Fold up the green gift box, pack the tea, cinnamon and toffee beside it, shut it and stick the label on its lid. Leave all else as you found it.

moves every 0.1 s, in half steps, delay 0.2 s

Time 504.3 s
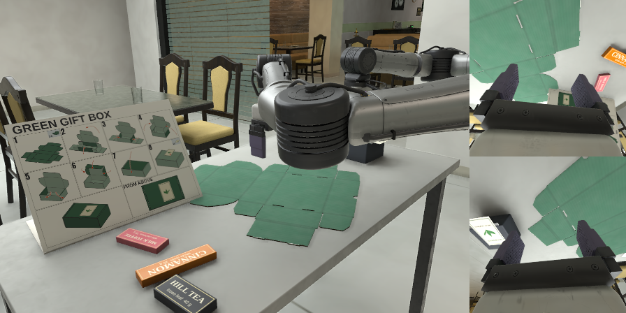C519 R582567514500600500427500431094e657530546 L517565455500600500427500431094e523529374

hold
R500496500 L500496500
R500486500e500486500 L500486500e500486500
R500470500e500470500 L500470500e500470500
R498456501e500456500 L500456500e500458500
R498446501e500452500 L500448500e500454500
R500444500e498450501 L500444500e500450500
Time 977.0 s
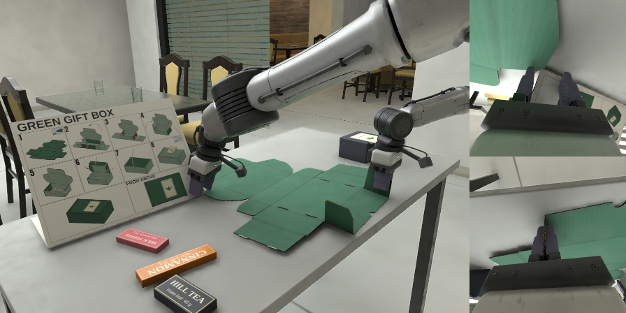C519 R595604481494600499435495424002e676537496 L468605488473595513454500411044e500528409

hold
hold
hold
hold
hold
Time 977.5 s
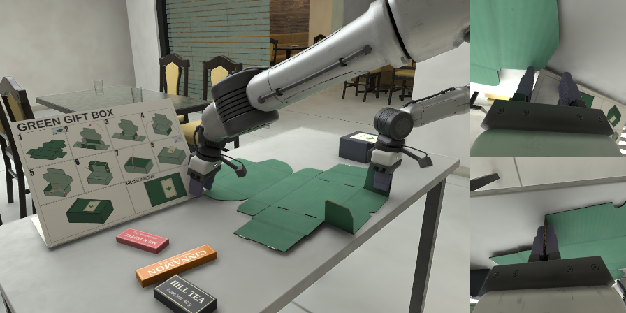C519 R595604481494600499436495424002e676537496 L468605488473595513454500411044e501528409

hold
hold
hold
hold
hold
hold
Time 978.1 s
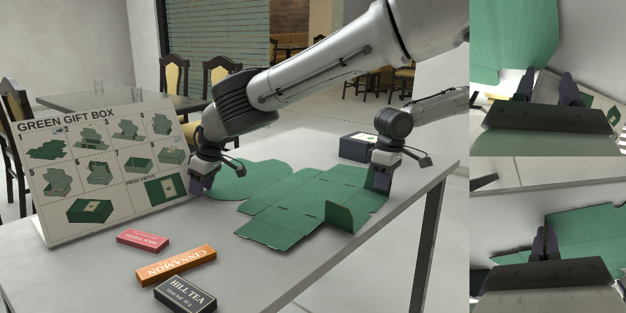C519 R595604482494600499435495424002e676537496 L468605488473595513454500411044e501528409

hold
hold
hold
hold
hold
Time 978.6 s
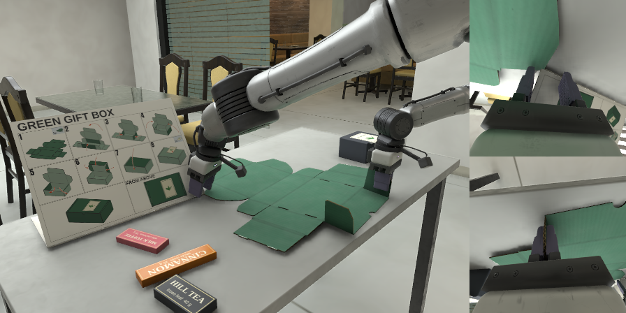C519 R595604482494600499435495424002e675537496 L468605488473595514454500411044e501528409

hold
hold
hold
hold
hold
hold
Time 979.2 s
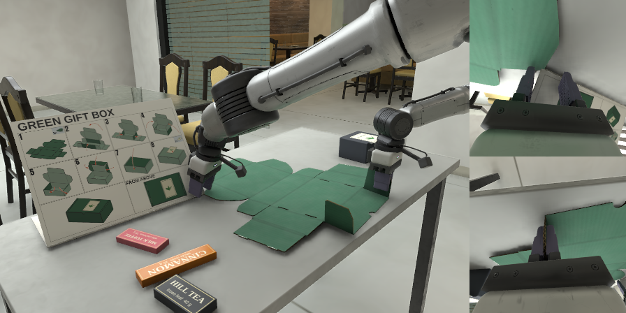C519 R595604481494600500435496424002e675537496 L468605488474595514454500411044e501528409

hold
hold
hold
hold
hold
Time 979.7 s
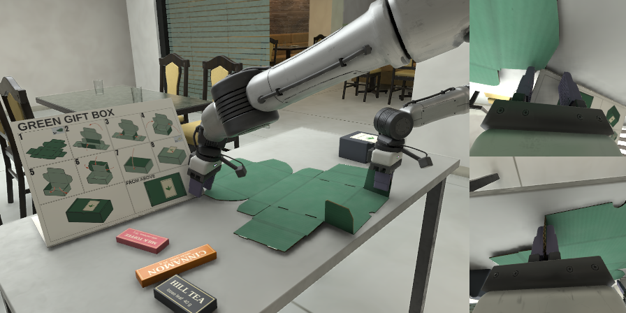C519 R595604481494600499435495424002e676537496 L468605488473595514454500411044e500528409

R535514503
R535514506502508487500
R536514509502506487500
R537514510
R539514511
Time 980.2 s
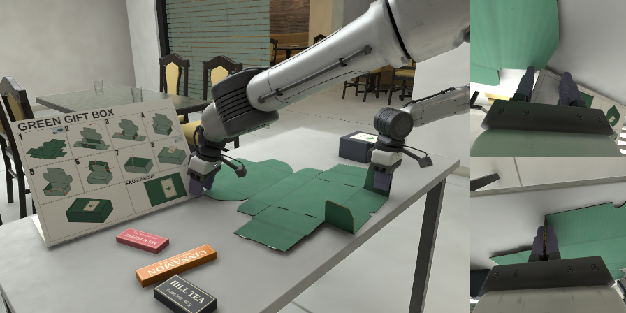C519 R595604482494600499436495424002e676537496 L468605488473595514454500411044e501528409

R539514511
hold
R538514506503508485500
hold
hold
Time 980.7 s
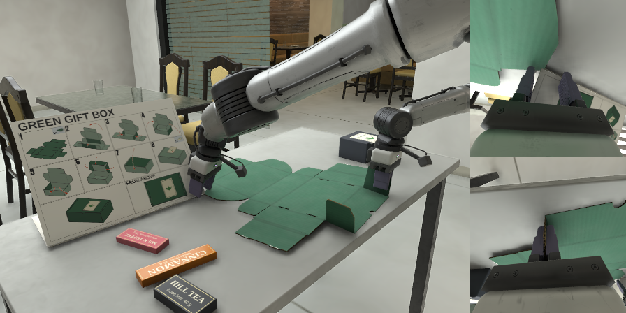C519 R595604483493600499437495423002e676536496 L468605488473595514454500411044e500528409

hold
hold
hold
hold
hold
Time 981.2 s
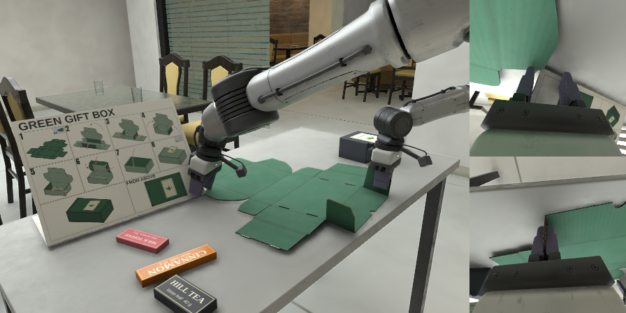C519 R595604483494600499437495423002e676536496 L468605488474595514454500411044e501528409

hold
hold
hold
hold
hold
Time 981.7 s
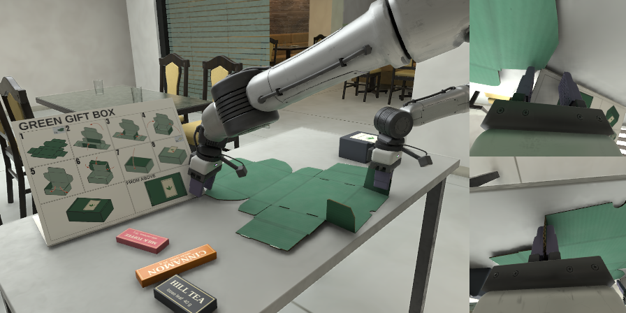C519 R595604483494600499437495423002e676536496 L469605488474595514454500411044e500528409

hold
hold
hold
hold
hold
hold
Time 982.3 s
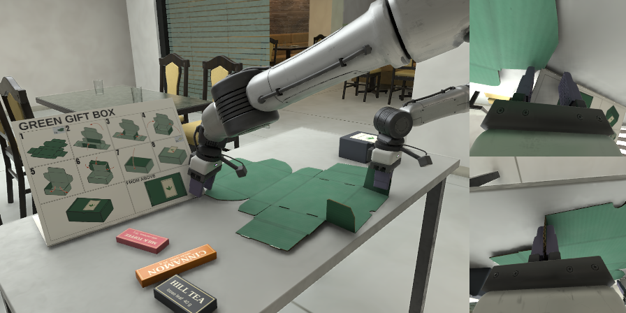C519 R595604484494600500437496423002e676536496 L468605488473595514454500411044e500528409

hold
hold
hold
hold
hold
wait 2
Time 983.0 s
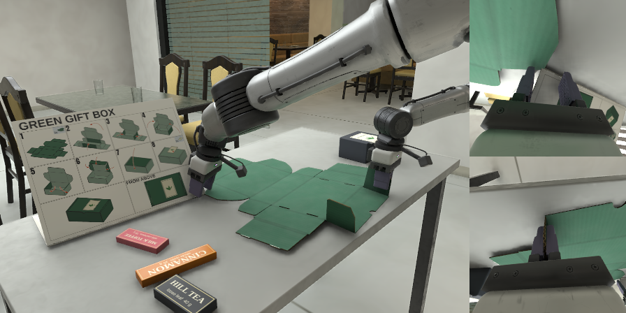C519 R595604483494600499437496423002e676536496 L468605488473595514454500411044e501528409

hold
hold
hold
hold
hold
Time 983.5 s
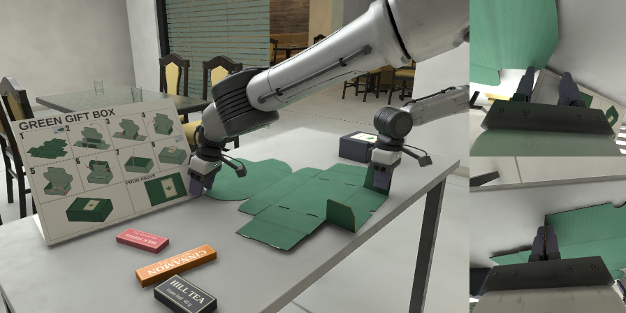C519 R595604484494600499437496423002e676536496 L468605488473595514454500411044e501528409

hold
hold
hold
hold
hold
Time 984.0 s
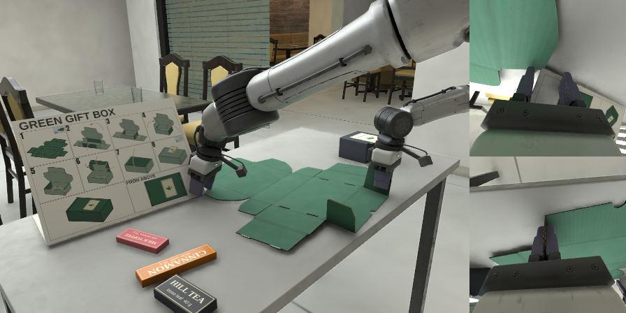C519 R595604484494600499437495423002e677536496 L468605488473595514454500411044e500528409

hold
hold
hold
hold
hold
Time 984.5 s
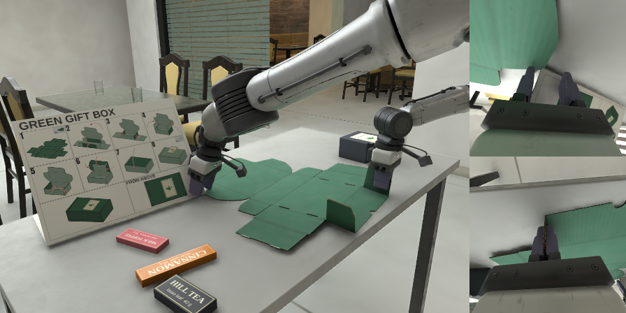C519 R595604483494600499437495423002e676536496 L468605488473595514454500411044e500528409

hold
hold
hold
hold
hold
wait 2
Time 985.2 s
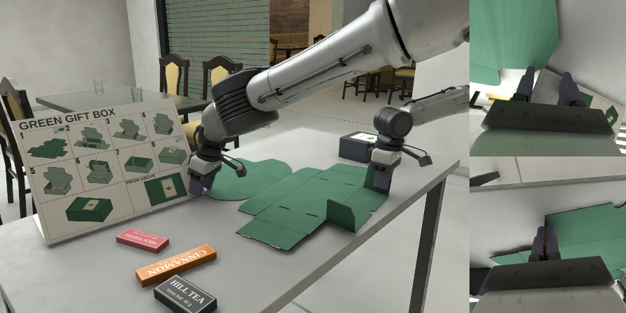C519 R595604484494600499437496423002e676536496 L468605488473595514453500411044e500528409

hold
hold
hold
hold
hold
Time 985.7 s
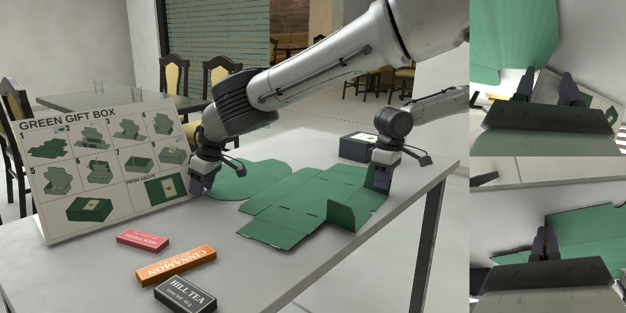C519 R595604483494600499437496423002e676536496 L468605488473595514454500411044e500528409

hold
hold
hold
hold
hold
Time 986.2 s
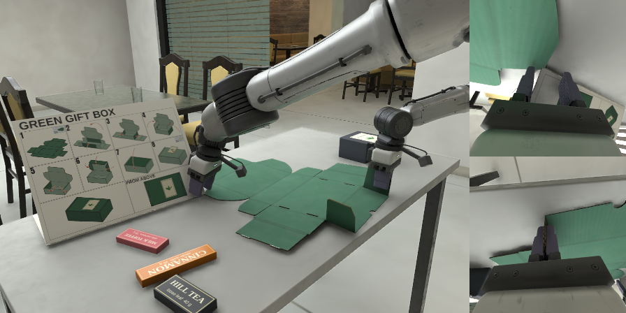C519 R595604484493600499437495423002e676536496 L468605488473595514454500411044e500528409

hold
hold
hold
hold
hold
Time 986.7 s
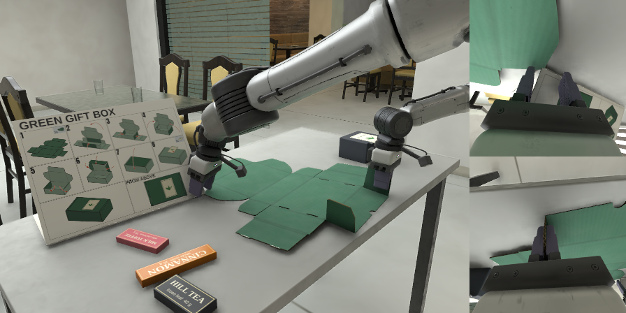C519 R595604484494600499437495423002e676536496 L468604488473595514454500411044e500528409

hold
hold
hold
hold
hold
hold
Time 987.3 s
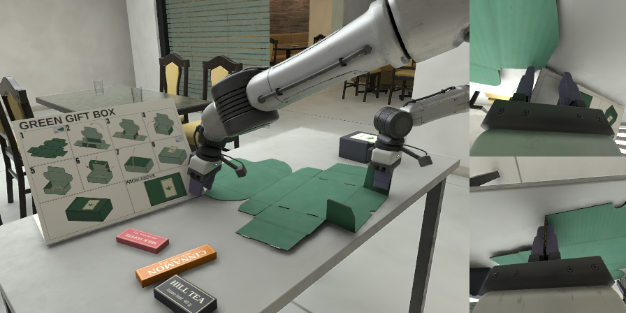C519 R595604484494600499437496423002e676536496 L468604488473595514454500411044e500528409

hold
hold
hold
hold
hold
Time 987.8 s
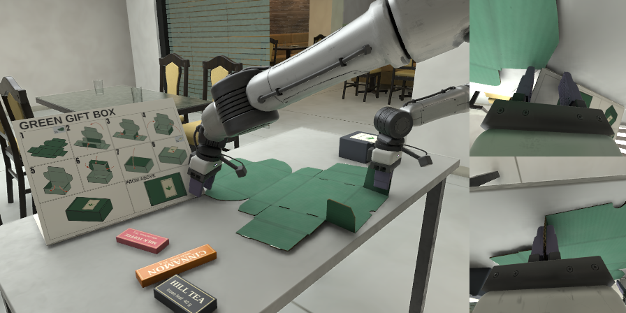C519 R595604484494600499437496423002e676536496 L468604488473595514454500411044e500528409

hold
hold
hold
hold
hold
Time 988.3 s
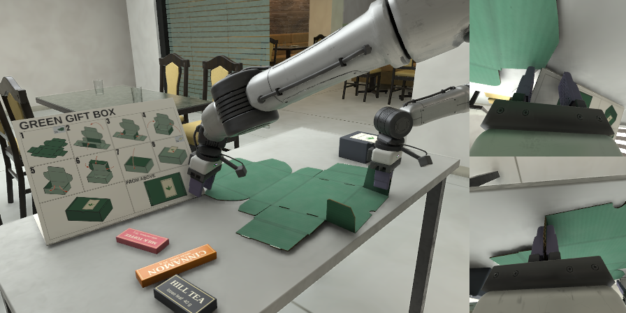C519 R595604483494600499437496423002e676536496 L468604488473595514454500411044e500528409

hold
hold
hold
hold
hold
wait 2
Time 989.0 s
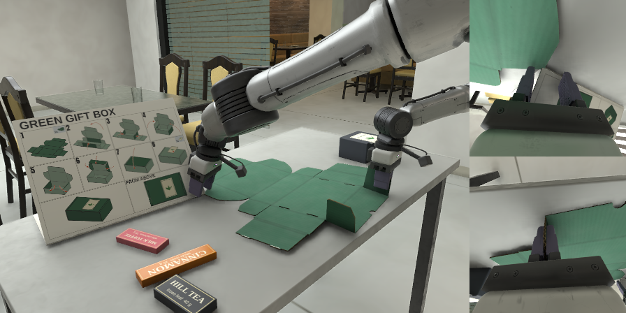C519 R595604484494600499437496422002e676536496 L468604488473595514454500411044e500528409

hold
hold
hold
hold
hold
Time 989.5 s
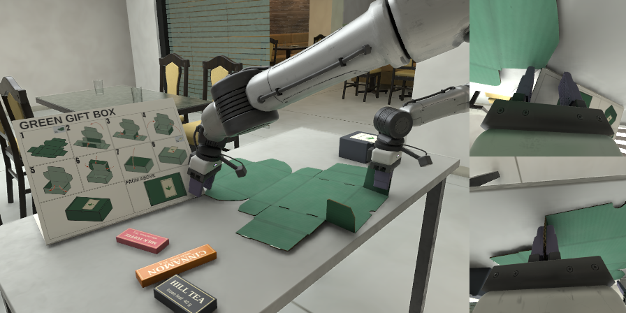C519 R595604484494600499437496423002e676536496 L468604488473595514453500411044e500528409

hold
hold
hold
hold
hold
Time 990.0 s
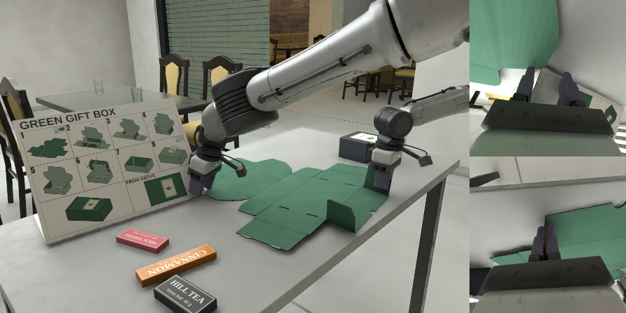C519 R595604483494600499437496423002e676536496 L468604488473595514453500411044e500528409

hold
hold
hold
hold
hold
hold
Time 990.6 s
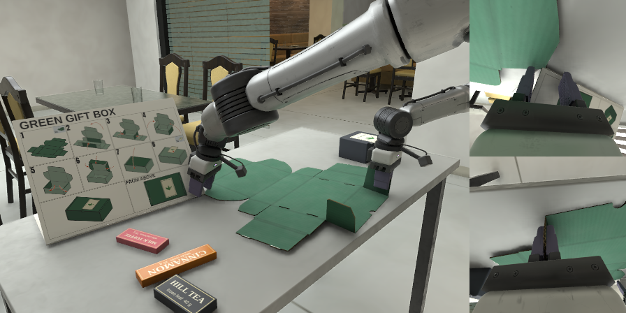C519 R595604484494600499437496423002e676536496 L468604488473595514454500411044e500528409

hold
R536514504
R537514507502508487500
R537516510
R539516511
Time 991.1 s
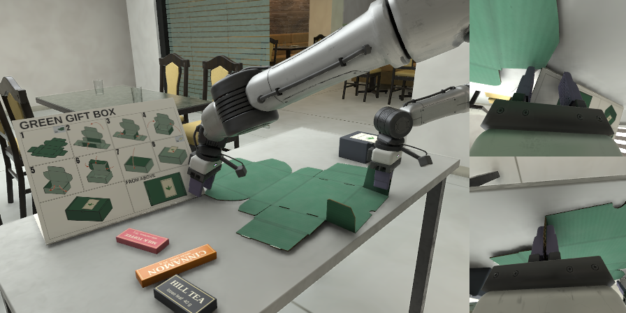C519 R595604484494600499437495422002e676536496 L468604488473595514453500412044e500528409

R541514512502506487500
R541514512
hold
hold
hold
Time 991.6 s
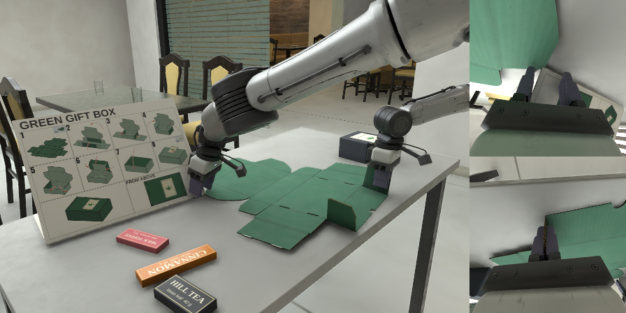C519 R596604485493600498438494422002e677536497 L468604488473595514453500411044e500528409

hold
R539516504
hold
hold
hold
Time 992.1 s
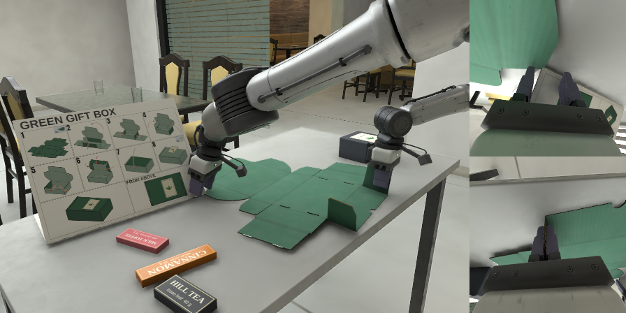C519 R596604486493600499438495421002e677536497 L468604488473595514453500411044e500528409

hold
hold
hold
hold
hold
hold
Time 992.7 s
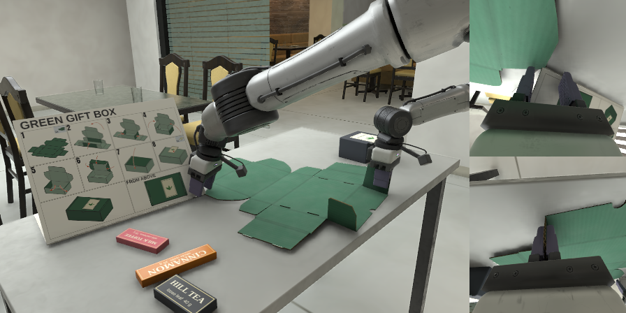C519 R596604486493600499438495421002e677536497 L469604488473595514453500412044e500528409

hold
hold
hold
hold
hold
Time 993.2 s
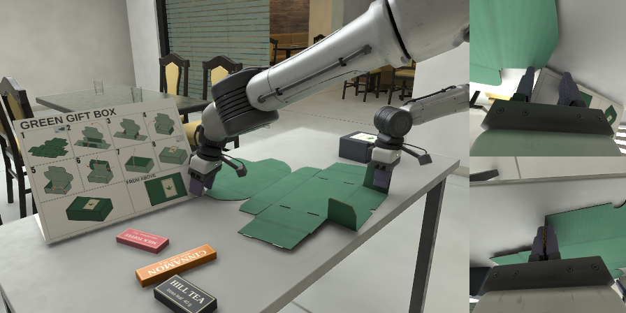C519 R596604486493600499438495421002e677536497 L468604488473595514453500411045e500528409

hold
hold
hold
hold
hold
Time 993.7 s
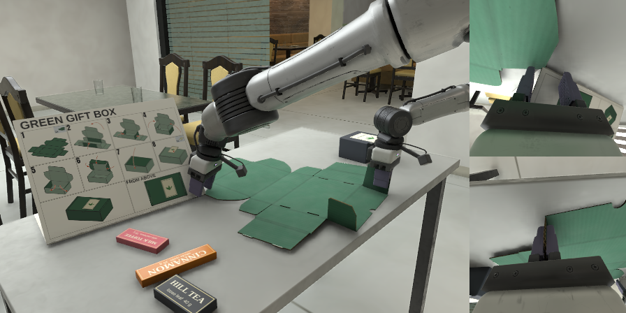C519 R596604486493600499438495421002e677536497 L468604488473595514453500411044e500528409

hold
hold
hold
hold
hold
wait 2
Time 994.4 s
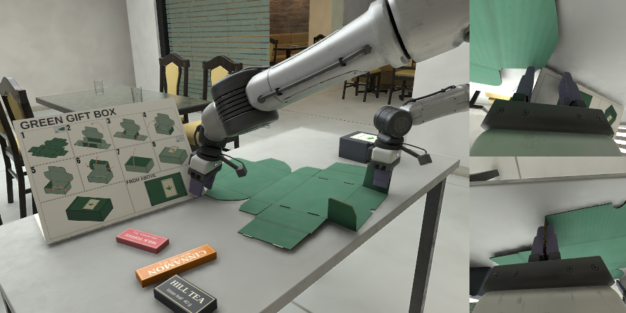C519 R596604486493600499438495421002e677536497 L468604488473595514453500412044e500528409

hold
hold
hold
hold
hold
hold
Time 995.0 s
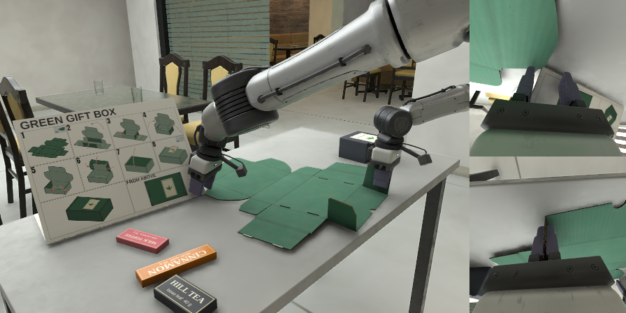C519 R596604486493600499438495421002e677536497 L468604488473595514453500412044e500528409

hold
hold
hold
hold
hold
